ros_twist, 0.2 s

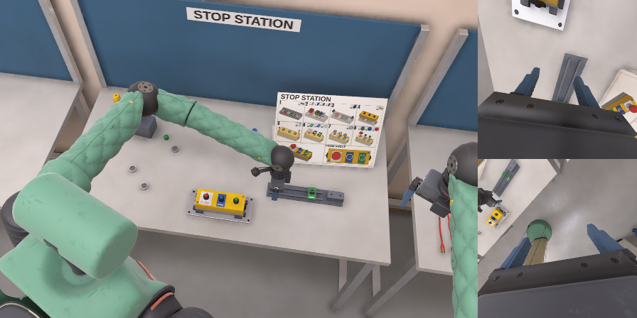R 604 -533 648, 0 0 -100, 0 -100 0, 110. L 738 -86 93, -1 0 -100, 88 48 0, 67. Base. Camera 1 -429 1525, 45 31 -84, 59 -80 2

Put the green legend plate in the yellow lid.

right_twist: {linear: {x: 0.001, y: -0.003, z: -0.001}, angular: {x: 0.00, y: 0.00, z: 0.00}}
right_gripper: {position: 0.110}
left_twist: {linear: {x: 0.165, y: -0.155, z: -0.036}, angular: {x: 0.00, y: 0.00, z: 0.00}}
left_gripper: {position: 0.067}
cmd_vel: {linear: {x: 0.000, y: 0.000}, angular: {z: 0.00}}
